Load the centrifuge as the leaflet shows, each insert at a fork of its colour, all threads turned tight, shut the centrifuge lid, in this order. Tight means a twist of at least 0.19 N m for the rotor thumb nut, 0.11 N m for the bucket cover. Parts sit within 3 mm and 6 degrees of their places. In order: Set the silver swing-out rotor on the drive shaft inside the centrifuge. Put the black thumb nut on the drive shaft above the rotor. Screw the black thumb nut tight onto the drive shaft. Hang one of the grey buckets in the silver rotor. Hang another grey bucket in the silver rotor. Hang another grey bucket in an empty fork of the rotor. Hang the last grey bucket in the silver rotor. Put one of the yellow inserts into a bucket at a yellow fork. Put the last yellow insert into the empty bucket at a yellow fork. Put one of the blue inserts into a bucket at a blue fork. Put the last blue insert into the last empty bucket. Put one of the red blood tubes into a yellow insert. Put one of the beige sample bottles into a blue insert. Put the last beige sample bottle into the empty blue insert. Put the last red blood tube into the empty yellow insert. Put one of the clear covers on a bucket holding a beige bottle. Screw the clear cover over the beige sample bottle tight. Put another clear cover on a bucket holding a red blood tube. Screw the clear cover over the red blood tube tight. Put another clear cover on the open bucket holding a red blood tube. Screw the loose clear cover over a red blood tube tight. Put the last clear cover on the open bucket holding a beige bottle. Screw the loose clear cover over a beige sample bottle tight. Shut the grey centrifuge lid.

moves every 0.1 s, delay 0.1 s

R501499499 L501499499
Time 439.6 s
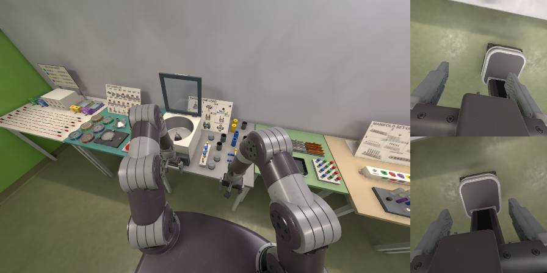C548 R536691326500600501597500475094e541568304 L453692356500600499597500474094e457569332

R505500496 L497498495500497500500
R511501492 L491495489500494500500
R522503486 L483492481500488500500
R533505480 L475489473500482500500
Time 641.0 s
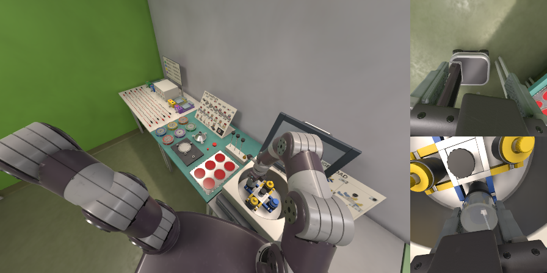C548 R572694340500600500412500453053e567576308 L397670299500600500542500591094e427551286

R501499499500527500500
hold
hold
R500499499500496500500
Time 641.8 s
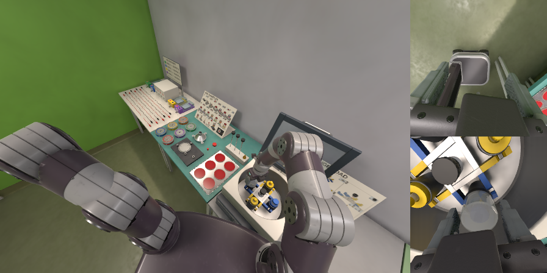C548 R572694340500600501407500463067e567576308 L397670299500600500542500591094e427551286

R500499499500449500500
R501499499500449500500
R501499499500449501500
R501499499500449501500
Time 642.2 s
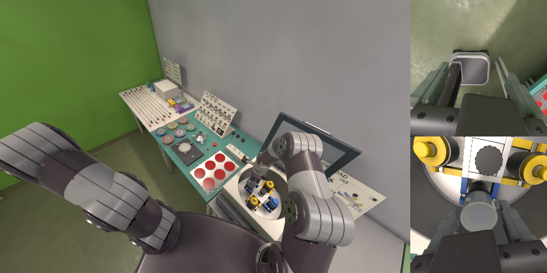C548 R572694340501600501450501413067e567576308 L397670299500600500542500591094e427551286

R501499499500449500500
R501500499500449500500
R500500499500449500500
R500499499500449500500
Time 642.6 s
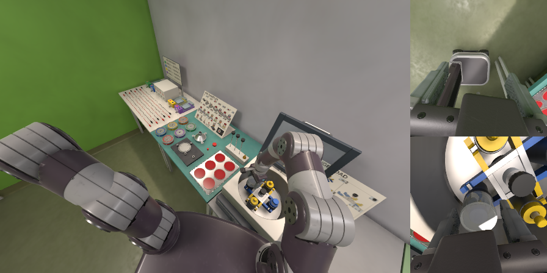C548 R572694340500600500535500406067e567576308 L397670299500600500542500591094e427551286

R501499499500449500500
R501499499500449500500
R501499499500449501500
R501499499500449501500
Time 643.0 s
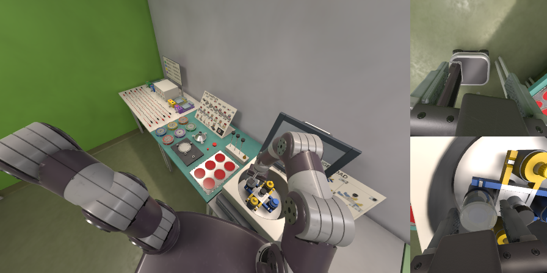C548 R572694340500600500591500458067e567576308 L397670299500600500542500591094e427551286

R501500499500449500500
R500500499500448500500
R500499499500448500500
R501499499501449500500
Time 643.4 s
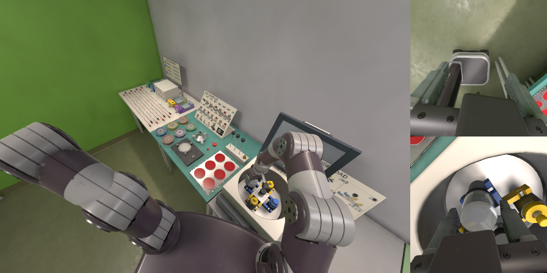C548 R572694340500600500597500525067e567576308 L397670299500600500542500591094e427551286

R501499498500449500500
R501499499500449500500
R500499499500449500500
R501499499500449500500
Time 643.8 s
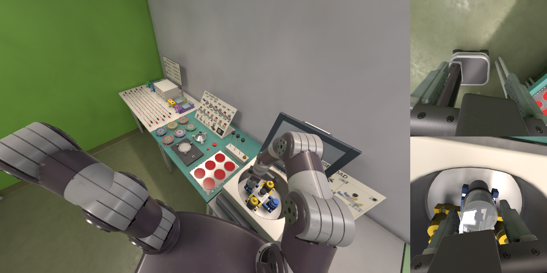C548 R572694340500600500543500591067e567576308 L397670299500600500542500591094e427551286

R501499499500449500500
R501499499500449501500
R500500499500449501500
R501500499501449500500
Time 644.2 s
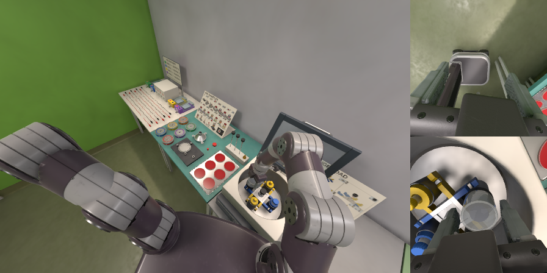C548 R572694340500600500467500594067e567576308 L397670299500600500542500591094e427551286

R501499499501451500500
R500499499500456500483
R500499499500473500500
hold
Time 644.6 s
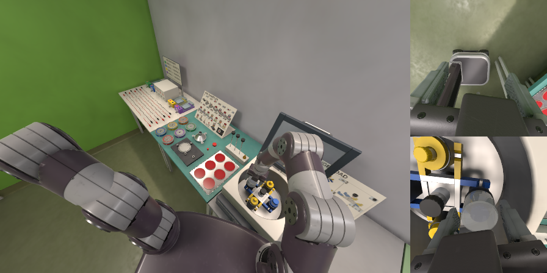C548 R572694340500600500412500548056e567576308 L397670299500600500542500591094e427551286

hold
hold
R501499499500500501495
hold
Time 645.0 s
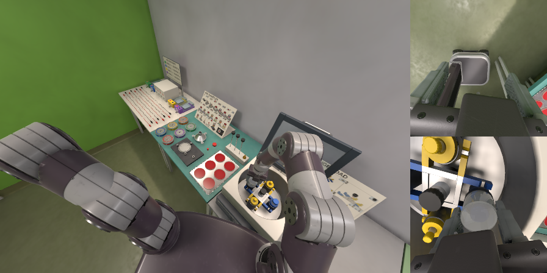C548 R572694340501600500409500541054e566576308 L397670299500600500542500591094e427551286

hold
R501500499500522500500
R501500499500544500500
R501500499500552500500
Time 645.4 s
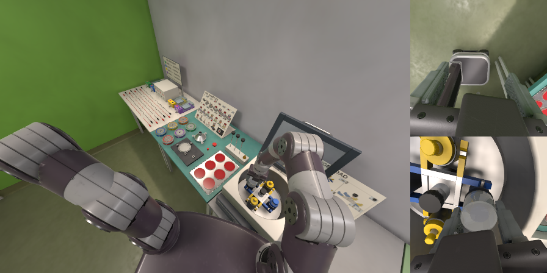C548 R572694340500600500415500552054e567576308 L397670299500600500542500591094e427551286

R501500499500553500500
R501500499500553499500
R501500499500552499500
R500500499500553500500
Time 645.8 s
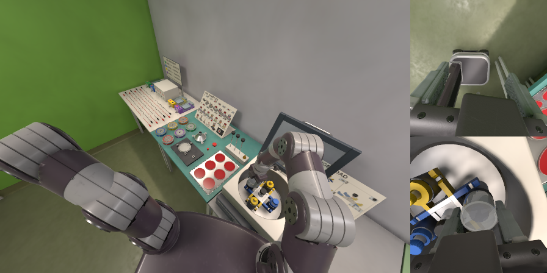C548 R572694340500600501478499598054e567576308 L397670299500600500542500591094e427551286

R500500499500553500500
R501500499500553500500
R501500499500553500500
R501500499500553500500
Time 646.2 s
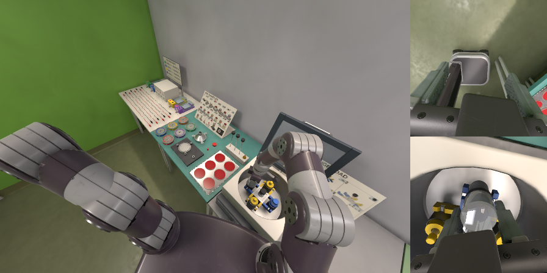C548 R572694340500600500555500583054e567576308 L397670299500600500542500591094e427551286

R501500499500552500500
R501500499500553500500
R501500499500553499500
R501500499500553499500
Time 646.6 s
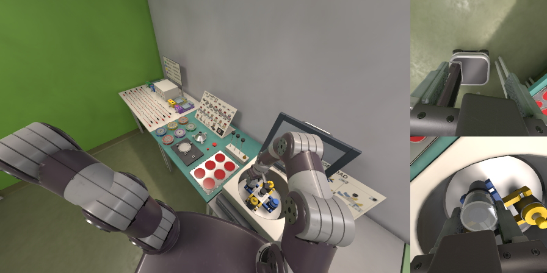C548 R572694340500600500598500518054e567576308 L397670299500600500542500591094e427551286

R501500498500553500500
R501500498500553500500
R501500498500552500500
R501500498500552500500
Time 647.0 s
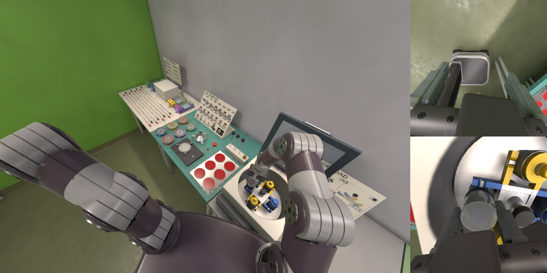C548 R572694340500600501581501441054e567576308 L397670299500600500542500591094e427551286

R501500498500552500500
R500500498499549500500
R500499499499542500500
R501499499500525500500
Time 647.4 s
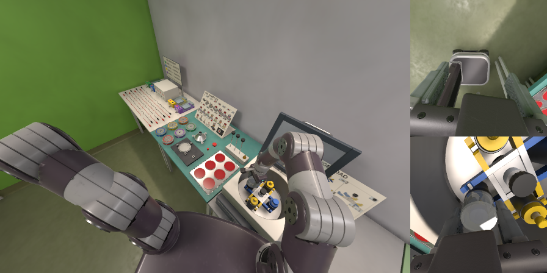C548 R572694340500600501517501401054e567576308 L397670299500600500542500591094e427551286

R501499499500509500500
hold
hold
R501499499500506500500
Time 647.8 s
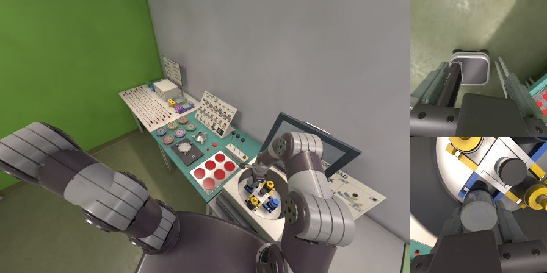C548 R572694340500600501494501400054e567576308 L397670299500600500542500591094e427551286

R501499499500512500500
R501499499500509500500
hold
hold
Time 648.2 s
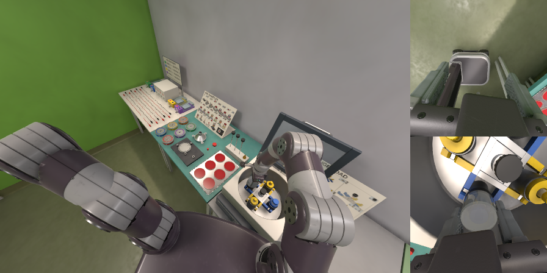C548 R572694340500600501484501401054e567576308 L397670299500600500542500591094e427551286

R500499498500507500500
R500499498500513500500
R501499499500509500500
hold
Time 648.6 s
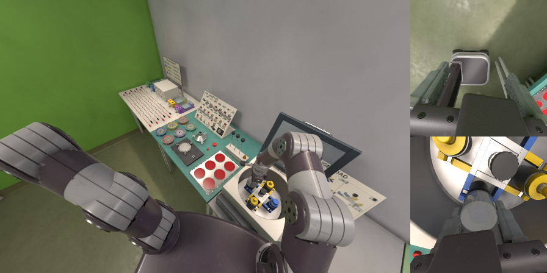C548 R572694340500600501473501404054e567576308 L397670299500600500542500591094e427551286

hold
R501499498500500500514
hold
hold
